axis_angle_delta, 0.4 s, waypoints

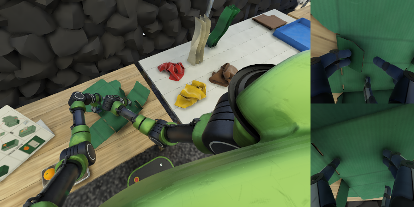R 582 -32 819, 18 8 -98, -21 98 4, 102, tips 0 -63 144, 12 55 146, -12 57 147. L 664 89 832, 4 -10 -99, 33 -94 10, 47, tips 0 32 130, 12 -31 131, -12 -33 133. Base. Head -29 60. Camera 88 -31 1669, 44 -24 -87, -48 -88 0

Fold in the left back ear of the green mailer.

right position: -0.2 0.0 -1.6; rotation: 0.84 0.36 0.40 2.3; gripper: 8.7; thumb: 0.0 0.5 0.3; index: 0.0 0.1 0.1; middle: 0.0 0.0 0.0
left position: -0.5 5.2 0.9; rotation: 0.39 0.92 0.01 4.9; gripper: 4.6; thumb: 0.0 0.0 0.0; index: 0.0 0.1 -0.1; middle: 0.0 0.2 -0.2
base: 0.0 0.0 0.0
